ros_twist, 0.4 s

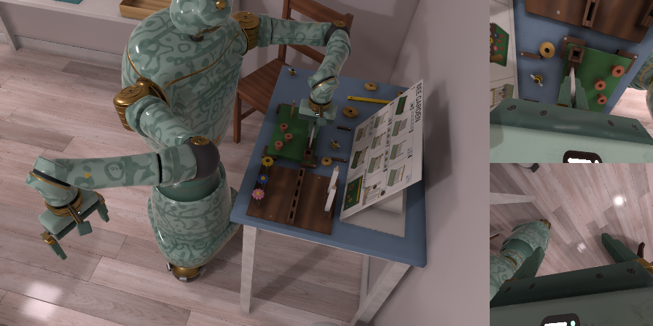R 241 -566 227, 0 0 -100, 0 -100 0, 110. L 437 167 88, 0 0 -100, -93 -36 0, 5. Base. Camera 799 -743 1038, -37 54 -76, 80 59 3

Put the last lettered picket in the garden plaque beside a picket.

right_twist: {linear: {x: 0.000, y: 0.000, z: 0.000}, angular: {x: 0.00, y: 0.00, z: 0.00}}
right_gripper: {position: 0.110}
left_twist: {linear: {x: -0.002, y: 0.000, z: -0.012}, angular: {x: 0.00, y: 0.00, z: 0.01}}
left_gripper: {position: 0.000}
cmd_vel: {linear: {x: 0.000, y: 0.000}, angular: {z: 0.000}}
